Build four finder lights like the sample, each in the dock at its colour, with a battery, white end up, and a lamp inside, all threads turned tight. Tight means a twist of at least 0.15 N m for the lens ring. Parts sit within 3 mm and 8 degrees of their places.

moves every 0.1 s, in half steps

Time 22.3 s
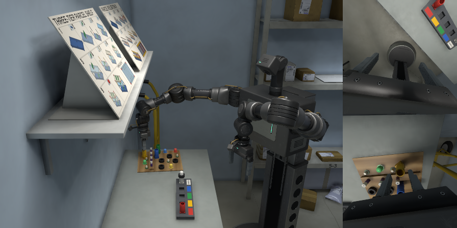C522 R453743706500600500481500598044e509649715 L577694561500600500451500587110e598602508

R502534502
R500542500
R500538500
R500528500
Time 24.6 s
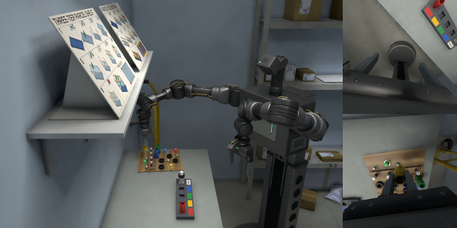C522 R455734701500600500485500599027e510644719 L577694561500600500451500587110e598602508

R545476398500514498500e497470495
R549484389500516498500e491480482
R553490386500516498500e488480467
R551488385498518500500e486478463
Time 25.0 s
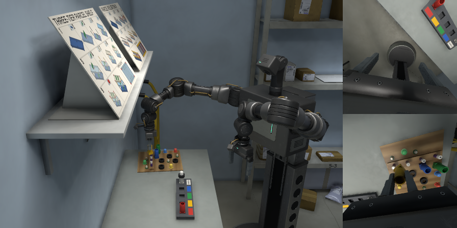C522 R464730681500600501495499600027e509640716 L577694561500600500451500587110e598602508

R551490387498518500500
R551490389498518500500e483492448
R551490385500516498500e481486438
R551490387500516498500e481486425
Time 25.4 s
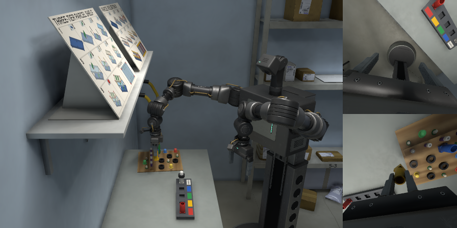C522 R476728656500600500509500600027e506637706 L577694561500600500451500587110e598602508

R551490385500516500500e483492426
R551490387498516500500e487486416
R551490387498516500500e490478409
R551490389500518500500e493484403
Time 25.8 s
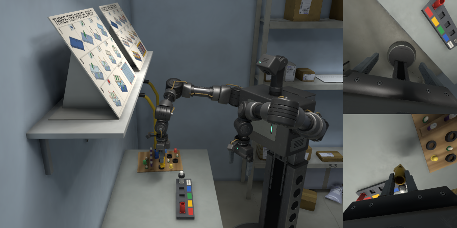C522 R485726636500600500518500598027e503634689 L577694561500600500451500587110e598602508

R551490389500518500500e497494406
R551494387500518500500e502498403
R551494387498516500500e509488396
R551494387498516500500e516486393
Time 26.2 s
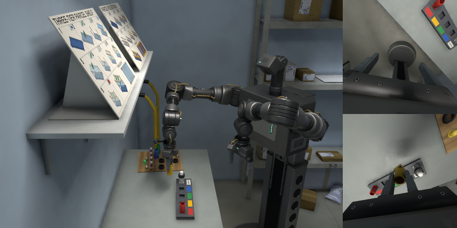C522 R496725611500600500531500595027e503632669 L577694561500600500451500587110e598602508

R549494387500516500500e519496396
R551496389500516500500e525502395
R551500389500516500500
R548504395498516500500
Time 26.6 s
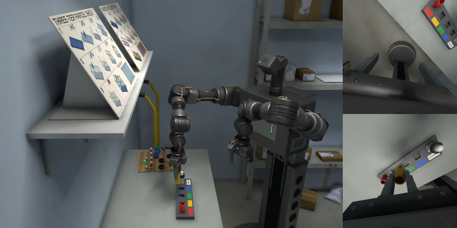C522 R506724589500600500542500591027e508632648 L577694561500600500451500587110e598602508

R538510415498512500500
R525516444500508500500
R513516472
hold
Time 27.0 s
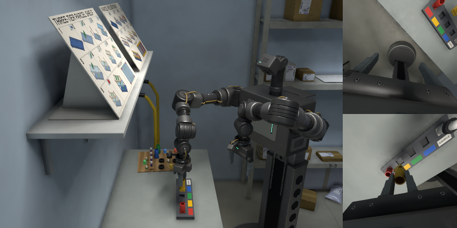C522 R511727579500600500546499589027e513635636 L577694561500600500451500587110e598602508

R500502500
hold
hold
R500514502
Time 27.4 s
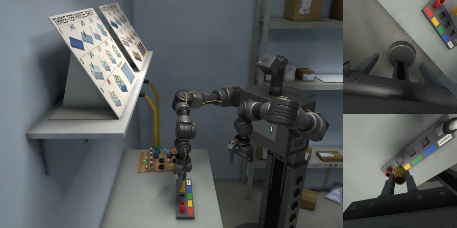C522 R511727579500600500546500589027e513635636 L577694561500600500451500587110e598602508

R500532502
R501558504500502500500
R500574502
R500578500
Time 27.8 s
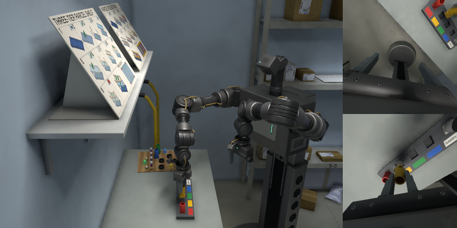C522 R510739579501600500547499588027e513642635 L577694561500600500451500587110e598602508

R500570498
R500552500
R502538500
R500528502
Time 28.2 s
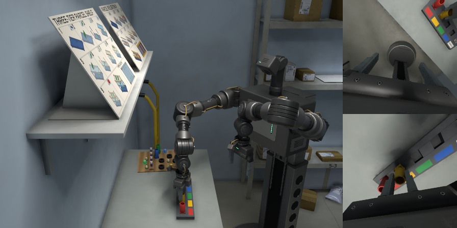C522 R511749579500600500547500588027e514651633 L577694561500600500451500587110e598602508

R502524502
R500514500
hold
hold
hold
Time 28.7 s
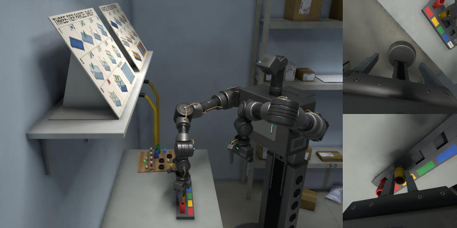C522 R511751579500600500547500588027e515653633 L577694561500600500451500587110e598602508

R500500500500500500517
hold
hold
hold
hold
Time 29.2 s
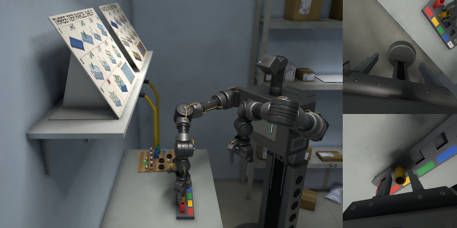C522 R510752579500600500547500588044e515653633 L577694561500600500451500587110e598602508

hold
R500490500
R500476500
R499458504
R498442512e489454518
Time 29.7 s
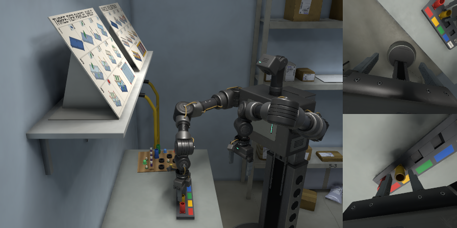C522 R510747579500600500547500588044e514650634 L577694561500600500451500587110e598602508

R494440535e477448538
R484446566
R476462595
R471472613
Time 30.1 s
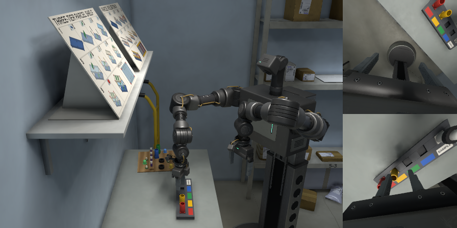C522 R508737591500600500547500588044e508641646 L577694561500600500451500587110e598602508

R472482619
R471490623
R472496619e483486613
R472500621e489488614
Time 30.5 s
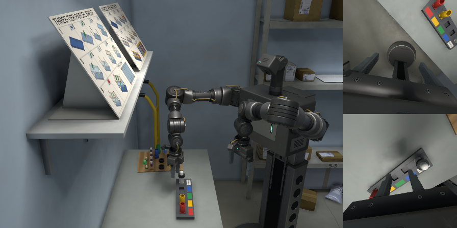C522 R502735614500600500547500588044e503638669 L577694561500600500451500587110e598602508

R472498621e496488613
R470498621
R472502621
R472504619
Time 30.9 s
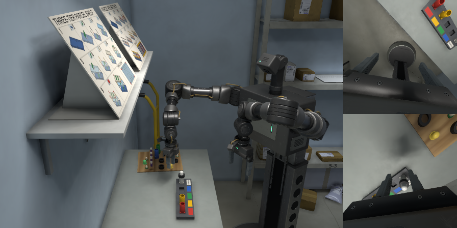C522 R496735638500600500547500588044e503637692 L577694561500600500451500587110e597602508

R472504619
R472504617
R472506621
R470506621e536500592
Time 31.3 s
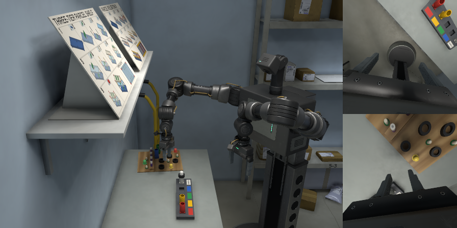C522 R491735662500600500547500588044e508638713 L577694561500600500451500587110e598602508

R472506619e539500586
R472504619e542502583
R472504621e543506577
R472506619e542514571
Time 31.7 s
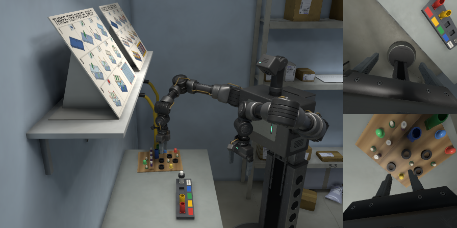C522 R485737685500600500547500588044e516639729 L577694561500600500451500587110e598602508

R470506619e541520564
R470506619
R473510615
R476514609
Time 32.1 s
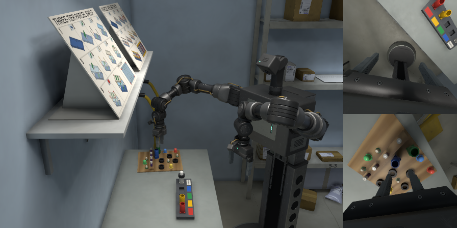C522 R479738709501600500547500588044e523642740 L577694561500600500451500587110e598602508

R480518588
R485520560
R490518531
hold
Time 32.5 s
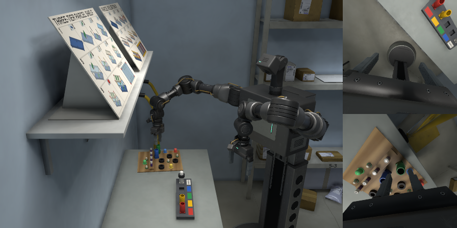C522 R476742722501600500547500588044e526644743 L577694561500600500451500587110e598602508

hold
hold
hold
R502508500
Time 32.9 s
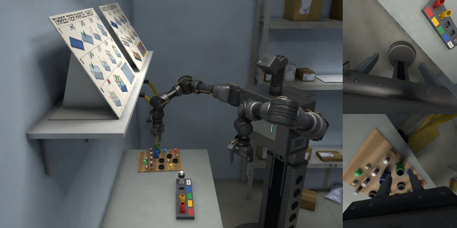C522 R476742722500600500547500588044e526644743 L577694561500600500451500587110e598602508

R504520499
R502534498
R502542500
R500538500
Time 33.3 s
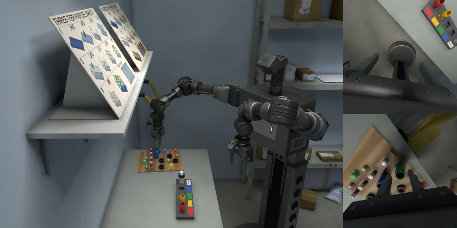C522 R476748722500600500547500588044e524646741 L577694561500600500451500587110e598602508

R500528500
R500514500
hold
hold
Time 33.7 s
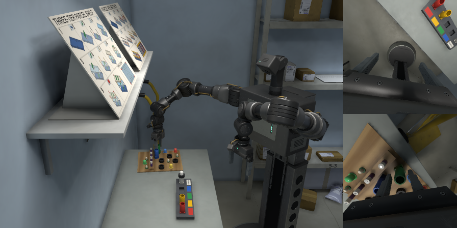C522 R476752722500600500547500588044e524648740 L577694561500600500451500587110e598602508

hold
hold
R500500500500500500479
hold
hold
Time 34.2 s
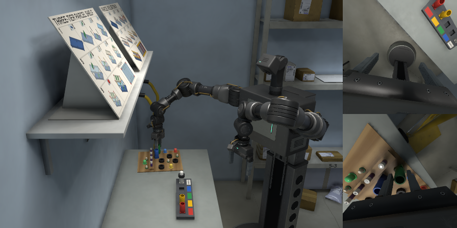C522 R476752722500600500547500588036e524648740 L577694561500600500451500587110e598602508

hold
hold
hold
R500492498500500500495
R500478498
